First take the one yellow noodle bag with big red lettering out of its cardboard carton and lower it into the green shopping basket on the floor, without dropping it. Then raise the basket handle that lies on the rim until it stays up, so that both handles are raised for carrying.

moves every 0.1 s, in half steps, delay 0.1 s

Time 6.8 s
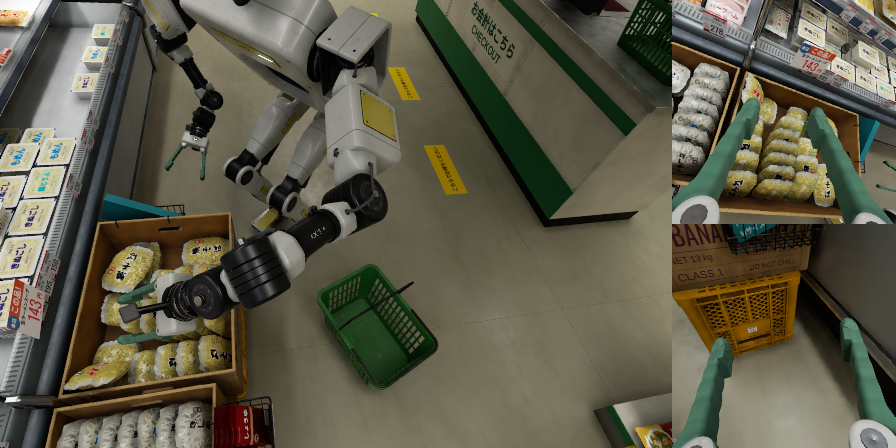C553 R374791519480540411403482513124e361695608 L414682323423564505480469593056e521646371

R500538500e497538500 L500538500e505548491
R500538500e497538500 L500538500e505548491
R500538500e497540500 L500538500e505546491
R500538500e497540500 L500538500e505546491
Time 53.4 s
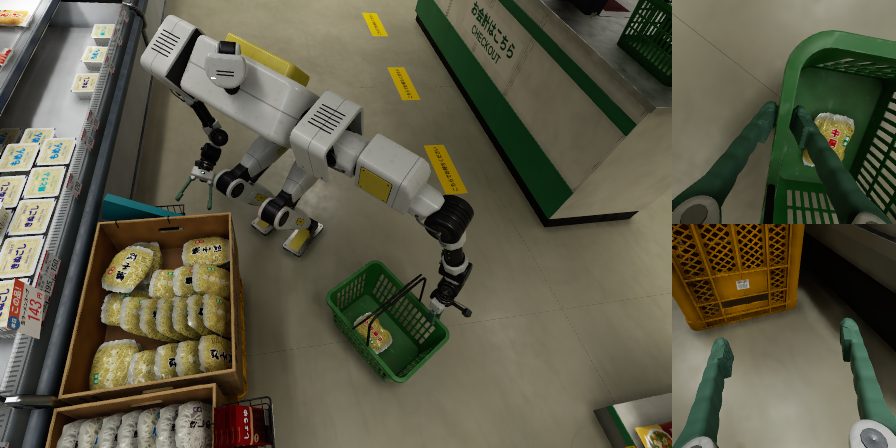C553 R373837519480540410403481514124e363739607 L628838394506600492423500436016e593691403

L490500490500504500500
L478500479500506500500
L470500475500508500500
L469500474500506500500
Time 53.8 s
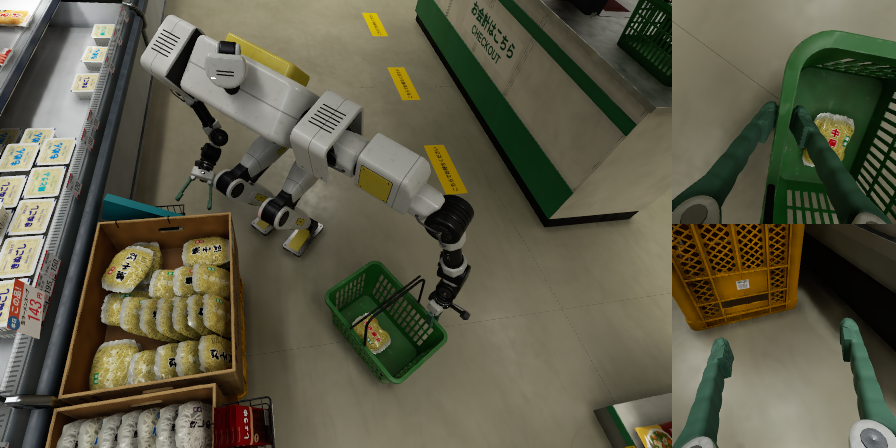C553 R373837519480540410403481514124e363739607 L624838390506600492420500440016e592689402

L470500475500506500500
L472500474500506500500
L472500474500506500500
L473500476500506500500
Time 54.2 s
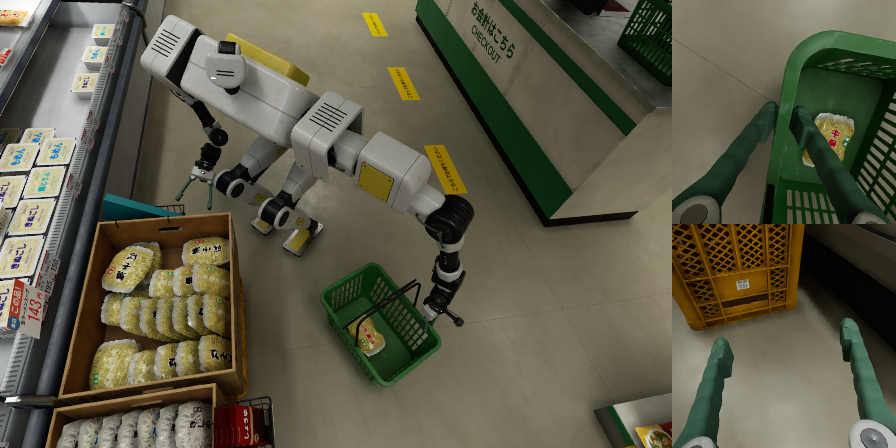C553 R373837519480540410403481514124e363739607 L618838386506600492417500444016e592688401

L483500485
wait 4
L500500500500498500530
hold
hold
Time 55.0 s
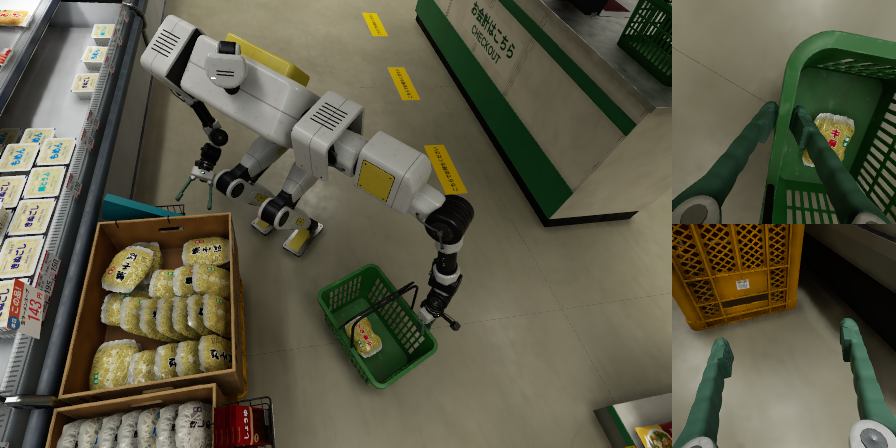C553 R373837519480540410403481514124e363739607 L617838384506600492416500446016e591688401

hold
hold
hold
hold
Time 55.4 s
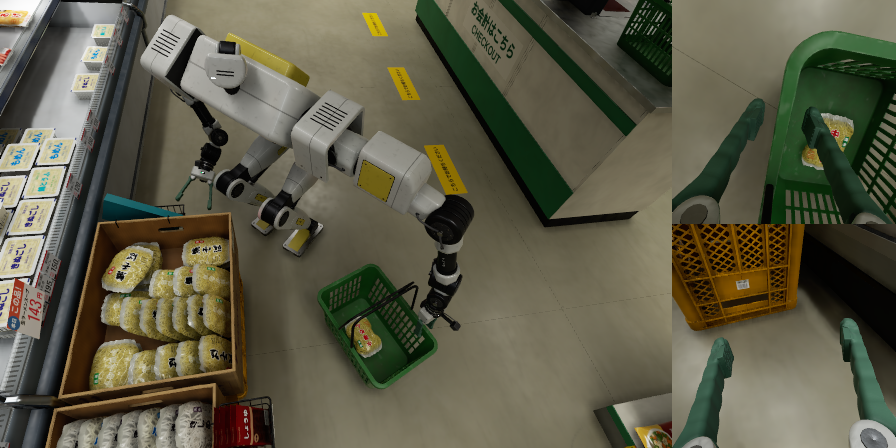C553 R373837519480540410403481514124e363739607 L616838384506600492416500445046e591688401

L498484501
L498458504
L499438506
L502428506499500498506
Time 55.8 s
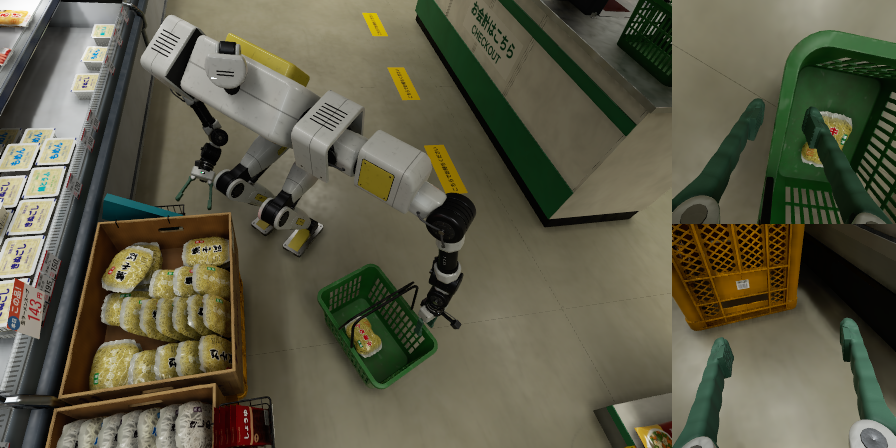C553 R373837519480540410403481514124e363739607 L616832384506599492416500445046e591679399

L518420509497500497500
L534414514494502492511e492426496
L547412516494502489500
L549412517493500488506
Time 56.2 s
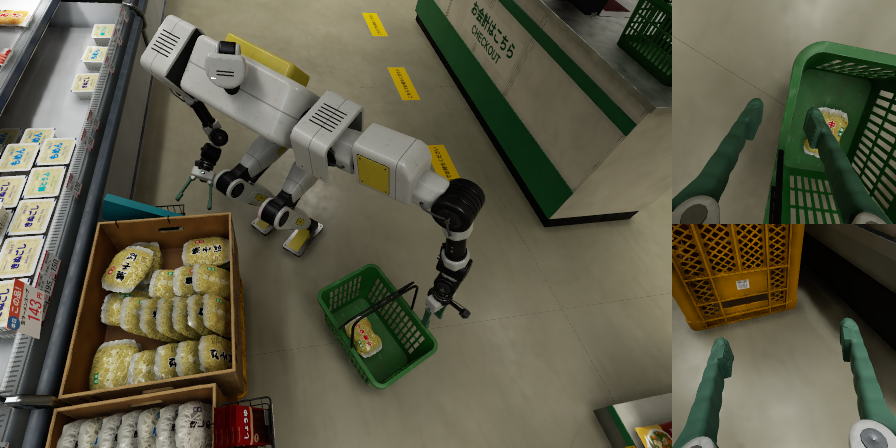C553 R373837519480540410403481514124e362739607 L621814387511599488416503446057e589663398

L548420515494500489500
L538436513494500492500
L523462507496500495500
L510486502
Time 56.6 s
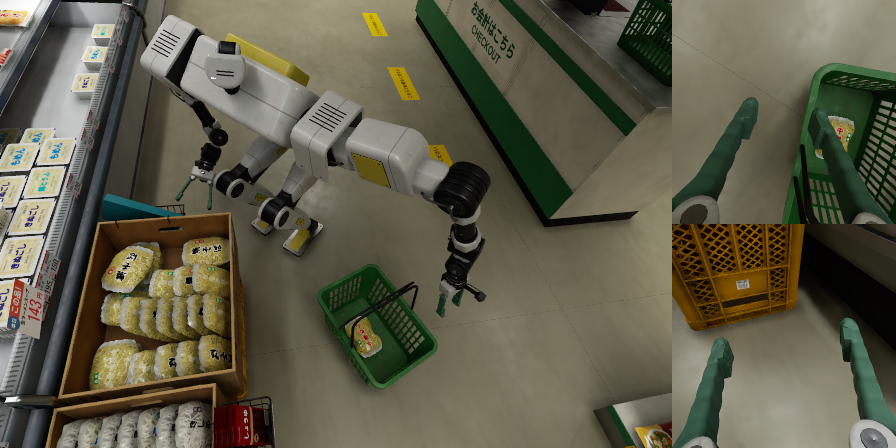C553 R373837519480540410403481514124e362739607 L631798390518597484416506445060e586653397

hold
hold
hold
hold
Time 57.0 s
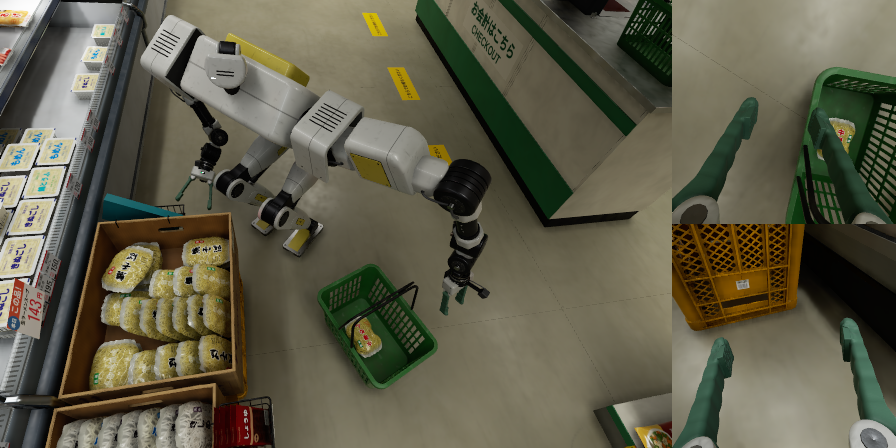C553 R373837519480540410403481514124e362739607 L631798390518597484416507445060e586653397

hold
hold
hold
hold
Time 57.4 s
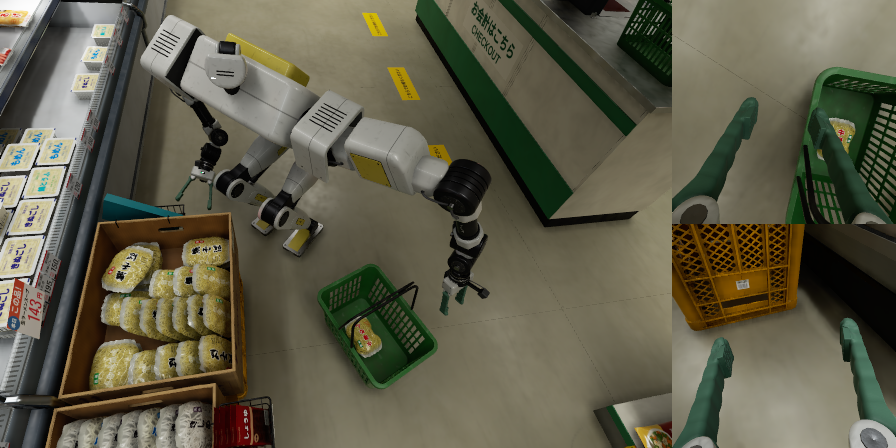C553 R373837519480540410403481514124e362739607 L631798390518597484416507445060e586653397

hold
hold
hold
hold
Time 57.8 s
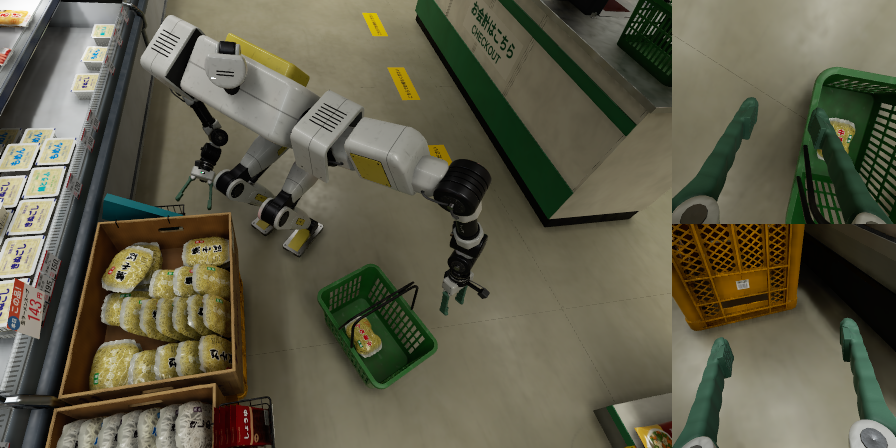C553 R373837519480540410403481514124e362739607 L631798390518597484416507445060e586653397

done
